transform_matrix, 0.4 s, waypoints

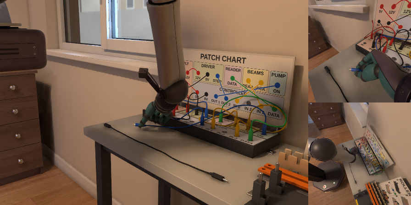R 488 14 25, -26 57 -78, 90 44 2, 0, tips 15 36 125, 17 56 127, 6 44 70, -10 40 62, -21 39 56. Base. Camera -98 -701 332, 64 73 -25, 75 -66 1
matrix: -0.357 0.896 -0.263 0.488 0.690 0.443 0.573 0.014 0.630 0.023 -0.776 0.025; gripper: 0.000; thumb: 0.015 0.036 0.125; index: 0.017 0.056 0.127; middle: 0.006 0.044 0.070; ring: -0.010 0.040 0.062; little: -0.021 0.039 0.056
base: 0.000 0.000 0.000

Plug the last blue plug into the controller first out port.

matrix: -0.458 0.887 -0.063 0.481 0.720 0.412 0.558 -0.025 0.521 0.210 -0.827 0.110; thumb: 0.015 0.044 0.123; index: 0.017 0.047 0.124; middle: 0.006 0.044 0.066; ring: -0.010 0.041 0.059; little: -0.021 0.041 0.053
